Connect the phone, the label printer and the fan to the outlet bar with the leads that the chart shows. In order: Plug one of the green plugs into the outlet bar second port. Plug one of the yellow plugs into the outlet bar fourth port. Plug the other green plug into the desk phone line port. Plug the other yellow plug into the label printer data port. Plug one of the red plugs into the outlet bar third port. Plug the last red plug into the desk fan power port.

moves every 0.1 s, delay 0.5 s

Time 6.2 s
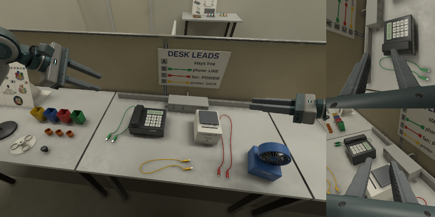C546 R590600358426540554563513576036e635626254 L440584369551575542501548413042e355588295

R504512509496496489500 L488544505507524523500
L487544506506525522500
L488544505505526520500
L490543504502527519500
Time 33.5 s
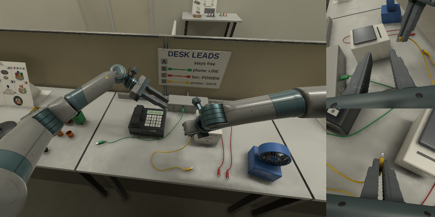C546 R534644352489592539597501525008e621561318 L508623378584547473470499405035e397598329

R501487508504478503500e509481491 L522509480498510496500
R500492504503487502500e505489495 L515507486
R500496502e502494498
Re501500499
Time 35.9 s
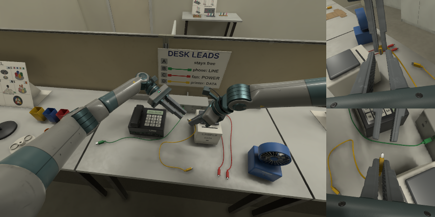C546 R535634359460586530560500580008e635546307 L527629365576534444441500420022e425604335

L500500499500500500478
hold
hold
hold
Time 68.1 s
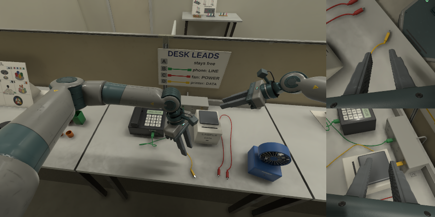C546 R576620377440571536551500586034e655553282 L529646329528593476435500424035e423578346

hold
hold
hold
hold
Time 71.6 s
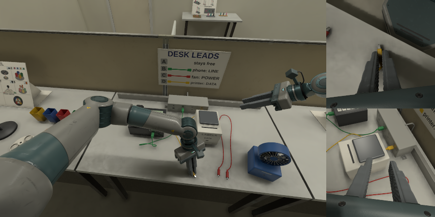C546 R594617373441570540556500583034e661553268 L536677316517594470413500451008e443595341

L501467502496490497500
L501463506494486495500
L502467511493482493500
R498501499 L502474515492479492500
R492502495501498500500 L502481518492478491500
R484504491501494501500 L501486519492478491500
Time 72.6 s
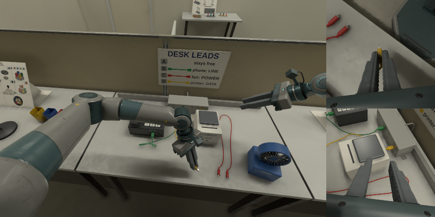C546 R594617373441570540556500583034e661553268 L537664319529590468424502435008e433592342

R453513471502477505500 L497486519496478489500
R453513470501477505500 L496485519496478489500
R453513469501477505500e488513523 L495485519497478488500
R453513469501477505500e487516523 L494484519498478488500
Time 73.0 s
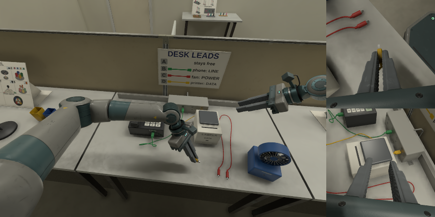C546 R587619369436569535548500588034e661555269 L538659326546584470443502418008e423595340

R453514470500478505500e484516527 L493484518498478488500
R453516473500480505500e482519528 L493483518498478488500
R456519478500483504500e481518528 L492484518498478488500
R461521483500487503500 L492485517498479489500
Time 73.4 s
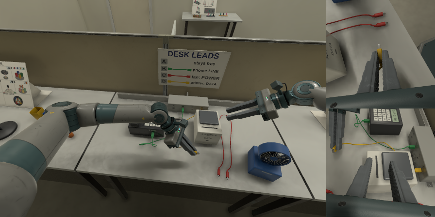C546 R573623361426565519525500597034e659560274 L537654332561576479465502406008e412598336

R467520488500491502500 L493487514499482490500
R474517492500494502500 L495490511499486493500
R483512496500496501500 L497494506500491495500
hold
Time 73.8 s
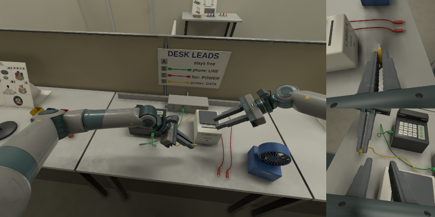C546 R558627351420561500500500600034e654565281 L536649339574567494490502401008e402602329

hold
hold
hold
hold
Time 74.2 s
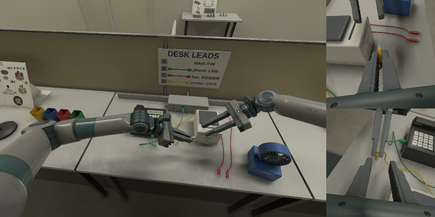C546 R546634347419558490488500599034e649570288 L534645344580559509511500401008e396608322

hold
hold
R500500499 L501501499
hold
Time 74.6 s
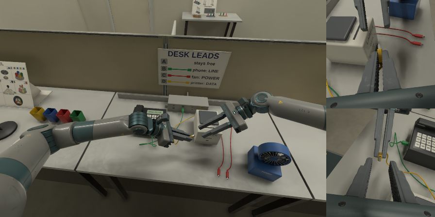C546 R544635347419558489486500599034e648571290 L533644345581557512515500401008e395610320

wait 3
R495504498500500500494
R489508496500500500488
R484512495
R482514494500499500500
R483513495
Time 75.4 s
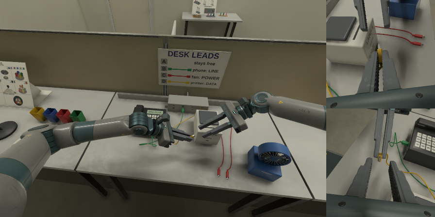C546 R544635347419558489486500599034e648571290 L534644345581557512515500401008e396610320

R486510496
R491506498
hold
hold
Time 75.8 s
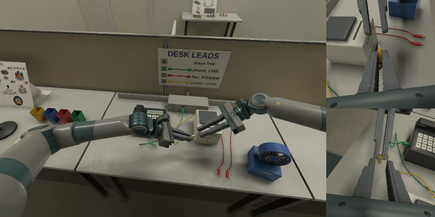C546 R542637346419558488486500599022e647573291 L534644345581557512515500401008e396610320

R499501499500500500478
hold
hold
hold
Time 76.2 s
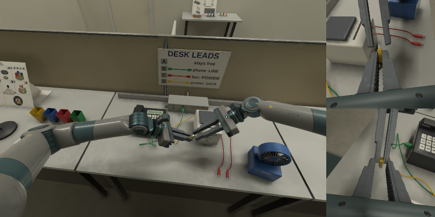C546 R537641345419558488485500599022e645575293 L534644345581557512515500401008e396610320

hold
hold
L499500499500500500527
hold
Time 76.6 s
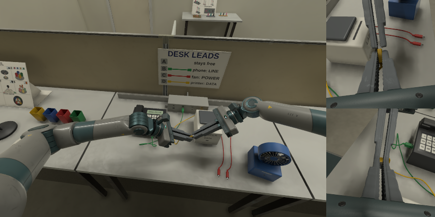C546 R537641345419558488485500599004e644575293 L534644345581557512515500401008e396610320

hold
hold
R500500499491507499500 L500501499501500498500
R500500499474519496500e499489505 L500500500501500493500
R500500499458530494500 L500500500502500489500
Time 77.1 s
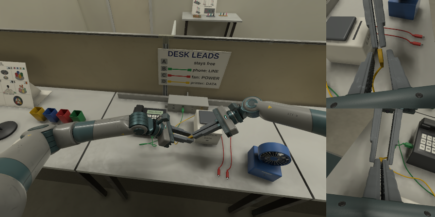C546 R537641345419558488485500599003e644575293 L534644345581557512515500401035e396610320

R500500499449536492500 L499499500502500486500
R500501500445539491500e496475512 L500499499503500485500
R500501499444540491500 L500499498503500484500
R500501500444540491500 L500499499503500484500
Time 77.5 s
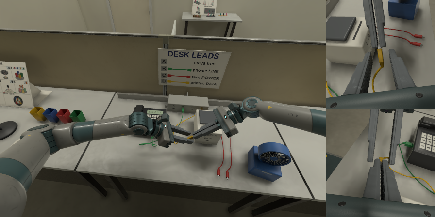C546 R537641345419558488489505599003e644575293 L534644344582556512515500401035e395610320

R500501499444540491500 L499499499502500484500
R500500499453534492500 L499499499502500487465
R500500499470522495500 L499500500
R500500499485510497500
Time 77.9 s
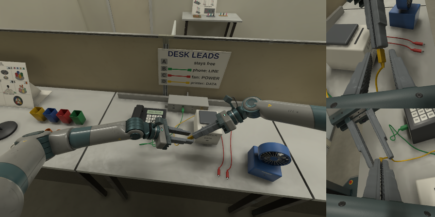C546 R537641345419557488528556578003e644569296 L534643345589543513514500401035e392613316

hold
R500501499498501500523
hold
hold
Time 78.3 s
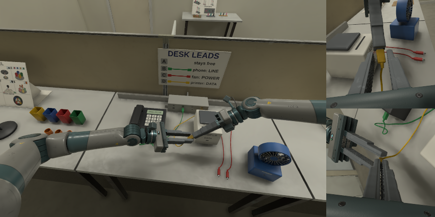C546 R537641345419557488555581518004e642561299 L534643344595528514514500401016e389613313

hold
R504498499500500499500
R512493501501500498500
R522487504503499495494
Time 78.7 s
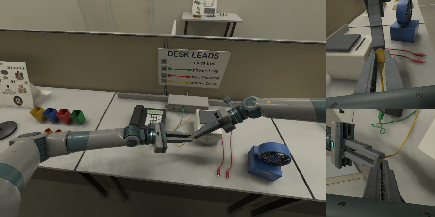C546 R537641345419558488557582509027e642560300 L534643345596526514514500401015e388612314

R532482509506497492500e509470492
R536482514510496489490e505466495 L500501500498500501500
R533488519513495486500 L501503503494500504500
R528493523515494485496 L502505507489501508500
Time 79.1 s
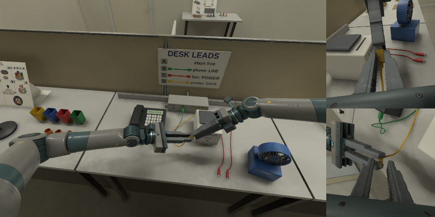C546 R537640345419558488557582509027e642560300 L534643345596526514514500401015e388613313

R523498525516494485500 L503508511483501513500
R521499526518493486500 L504510514479502516500e519465539
R520499525519493487500 L504511515476502519500e525462542
R520498525520492488490 L504510513475501521500e529462541
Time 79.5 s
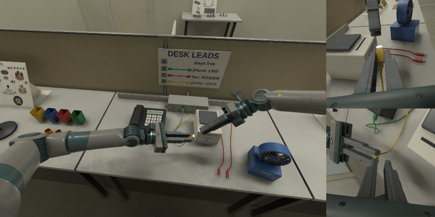C546 R548635349426567492565574518014e645550297 L534644345595527513514498401015e389612314

R519498524520492489500e500490498 L505508510475499522500e533466536
R518498525520491490500e502496497 L506507503478495523500
R517498524520491491500 L508505495482490524500
R517497524520491492500 L509504486488485525500e535477524
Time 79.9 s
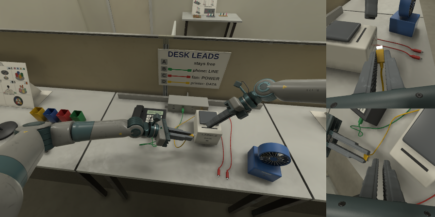C546 R555634357437577499573560534010e644543298 L535646348591541506514483403015e392606321

R516497524521490493500 L509501480494480525500e538485520
R515498524521490495500 L510499477499476523500e544495516
R513500523521489496500 L513498478503474521500
R508506521520489496500 L516498482505472518500
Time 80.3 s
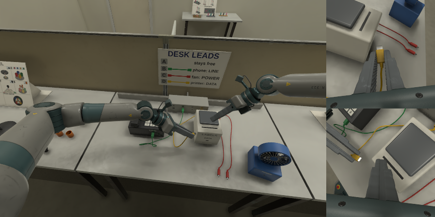C546 R561634365446583511575541552000e644539297 L537649351579561493523461411015e402595333

R501515519519490497500 L518499486508471515500
R495521516517491498500 L520500490510470512500
R492523512513493499500 L522501494512470510500
R492518508509495499500 L523502497513470507500e577513494
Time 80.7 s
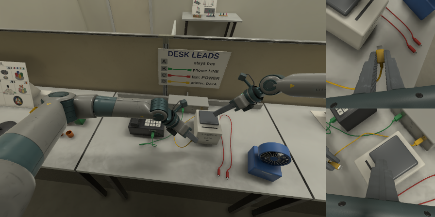C546 R567632374450583526569520569000e646540295 L541649344557582505555467423015e417589341

R495511504505497500500 L524503499515470506500e578509491
R497505501 L524505501516470504500e580498490
L524508502516470504500e582489488
R499500499501500500500 L521515503515474503500e574483488
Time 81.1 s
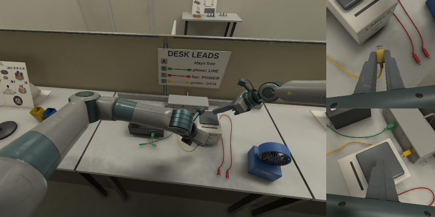C546 R567637379449579535562505578000e646543295 L546649341541588526578482440015e433591343

L516525503511481502500e559483489
L509531504508488501500e540489491
L504532504e522498493
L501526504
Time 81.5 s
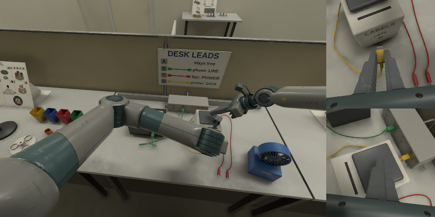C546 R565641381448577538560501580000e645548296 L554650341522584550594495467015e458594341

L500516502500499500500
hold
hold
hold
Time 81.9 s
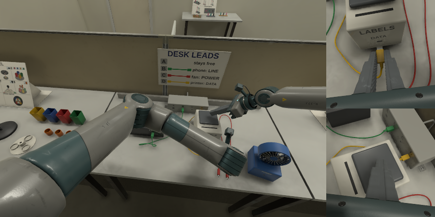C546 R565641381448576538560500580000e645548296 L559658342508577563599500487015e478589337

hold
hold
hold
R498500499 L498500499
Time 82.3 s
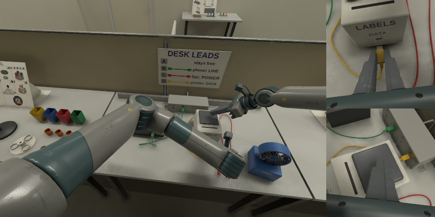C546 R565640381448576538560500580000e645547296 L559663343507577564599500489015e481590336

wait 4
R499505499 L500506504500500500504
R498510499 L500512508
R498514498 L500514512
R499514499 L500513513500500499500
R499513499 L501509512
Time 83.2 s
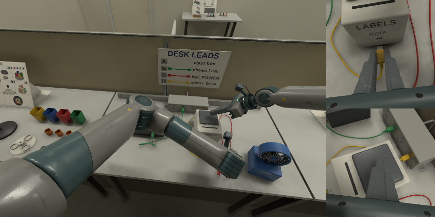C546 R565640381448576538560500580000e645547296 L559663343507577564599500489015e481590336

R499511499 L501505511
L501502510
R499506499 L500501509
L500502511
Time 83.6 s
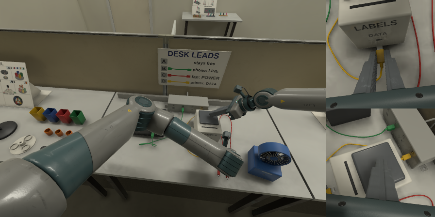C546 R565643380448576538559500580000e645549297 L559666346507577564599501489015e480591335

L500502512
R499506499499500499500 L501502514
L501502515
L501502514
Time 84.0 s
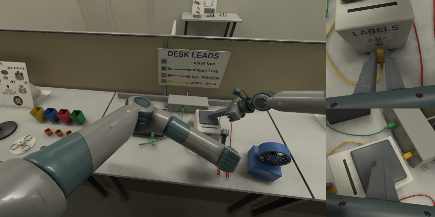C546 R565646381448576539560500580000e644551297 L560668350507577564599500489015e479592336

hold
hold
hold
L499501505502500499490
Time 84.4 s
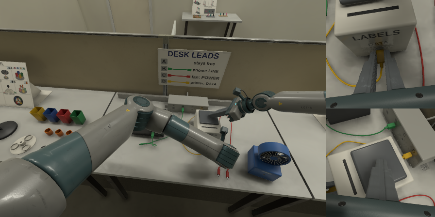C546 R565646381448576539560500580000e645551298 L560668352507577563599500489015e479591337

L499500500
L498499498
L498498496501500500500
hold
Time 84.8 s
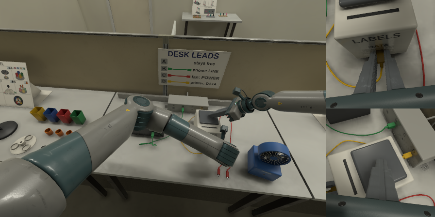C546 R565646381448576539560500580000e644551298 L561668354507578563599500489015e479591337

hold
hold
R499496498500498499500e498494502 L499499498500500500520
R498485497499496498510e500491500 L499498499
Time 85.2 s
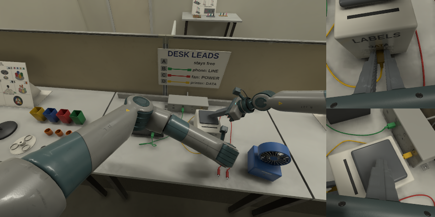C546 R565645381448576538560500580000e644551298 L560668353508577564599499489015e478591336

R498473492499491497508 L499491495
R499465487498486495500 L498483490501501500500
R499472479498481494504 L496469483501502500500
R499481474498478494509 L492456481501504500500
R499491471497477493500 L485446488501508500500e482465520
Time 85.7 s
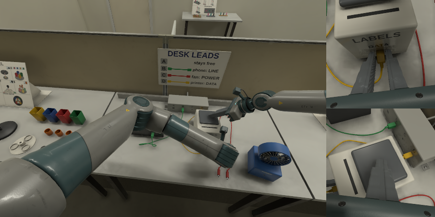C546 R565645380448577537559500581001e644550297 L560668353508577563599500488034e478592336

R500496469497477493504 L479442497501512500500e471457524
R500499469498476493500 L474440507501515500500
R500499469498476493504e498495502 L471440512501517500500
R501500469499476493500e497493503 L469440514501517500500
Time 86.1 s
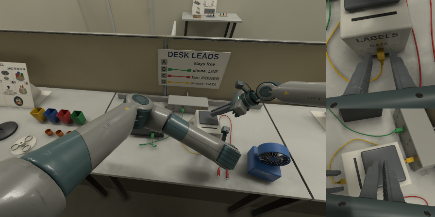C546 R565637376447580528546499589015e646548295 L560662350509576564599499487035e478590337

R501501468499476492503 L468441516501518500500
R501501469500477492500 L466442517501518500500e433447512
R502501469500477492503 L464445518502518499500e426450507
R502501470501477492500e497493503 L459452520502519499500e419455500
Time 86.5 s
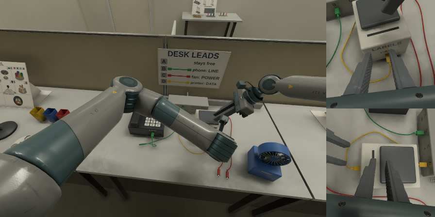C546 R565635367448585512521499598023e646547294 L553643349518576563597499474035e470577344

R503502470501476492503 L454461522501519499500e411462493
R502502470502476492500 L449471526501520499500
R503501471502476492500 L444480527501519499500
R503502471502477493500 L442489528501519499500e404487471
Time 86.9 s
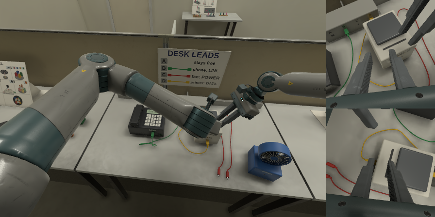C546 R566634357454589499495498600029e646544295 L543624354530575559589500455035e451560350

R503504471502477493500 L441495528501518498500e413489466
R503506472503477493500 L440500529501518498500e419489462
R503507473504476493503 L440505529501518499500e430488462
R503508474504477494500 L441508528501518499500e443486464
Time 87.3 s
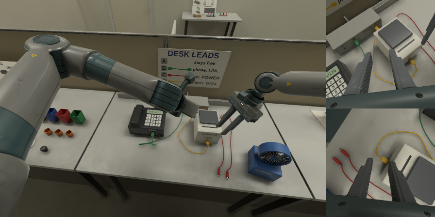C546 R567634346465593489466498594032e645541296 L527611363544574551576500435035e416546347

R503509475504477495500 L443510527501517498500e454484467
R503510477504479495500 L448510525501515498500e466483473
R503510479504481495500 L453510523501513498500e476484479
R503510481504481496500 L459509521502512499500e481498484
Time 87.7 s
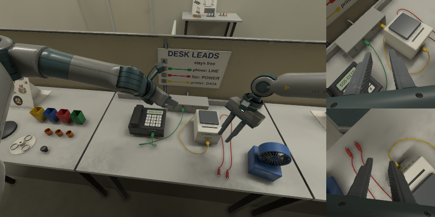C546 R568636338474595485445499584032e644540297 L510610372553573543563500422035e395543339

R502513481505480496500 L466508517502510499500
R502519481505479496500 L474507512501508499500
R502528484506478496500 L484504507
R502535488506479496500
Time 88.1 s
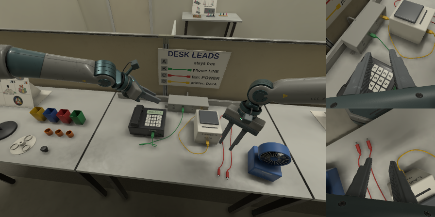C546 R569639331484597484426499567035e644539297 L492614380562572532547499412035e378539328

R501535493505483497500
R501530496504488498500e495522507
R500519498502493499500
hold
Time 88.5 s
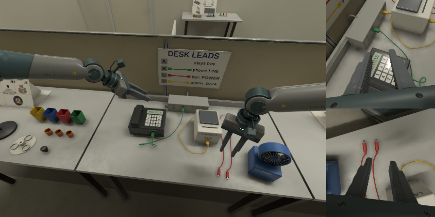C546 R570643325492599487413500549035e643540298 L482616386566571527538500407035e372540323

R500504499 L500500498
hold
hold
hold
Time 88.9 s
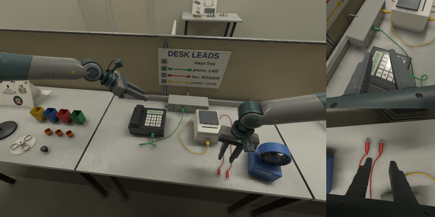C546 R570654323497600491405500532035e641545301 L480616387566570526537500407035e370542322

hold
hold
R501501499 L501501499
hold
hold
